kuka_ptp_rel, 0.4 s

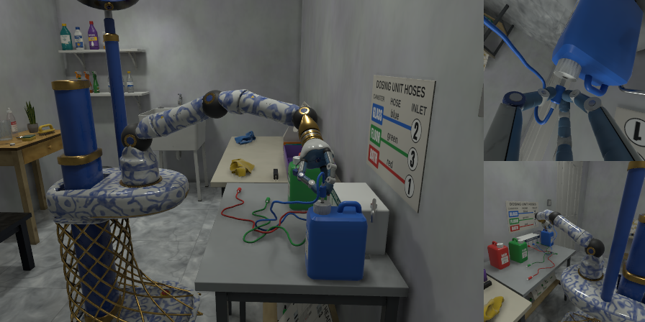R joints 6 63 -37 45 -22 50 -11, 688 -413 230, 13 -82 -56, 99 12 7, 6, tips 0 -23 145, 5 1 147, -4 3 147. Torso joints 473. Base. Camera 531 -1224 529, -6 96 -27, 100 6 -2

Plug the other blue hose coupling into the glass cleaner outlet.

GRIP(31.3)
